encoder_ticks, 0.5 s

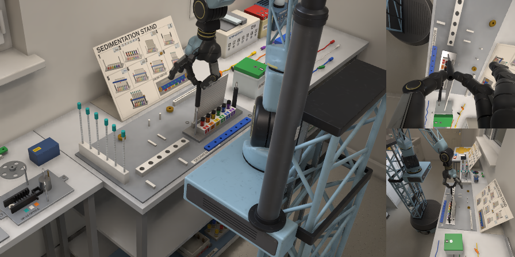R joints 57 15 34 132 -12 33 -25, 485 -202 1034, 6 1 -100, 98 17 6, 11, tips 0 -19 175, 30 96 176, 0 16 177, -30 95 176. Torso joints 543. Camera -419 969 1952, 49 -63 -60, -76 -65 6
2700,2220,2434,3545,1913,2426,1768,11,0,-19,175,30,96,176,0,16,177,-30,95,176,543

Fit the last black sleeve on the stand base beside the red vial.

2688,2237,2421,3551,1895,2406,1783,0,0,-8,171,30,96,175,0,-1,170,-30,95,176,543
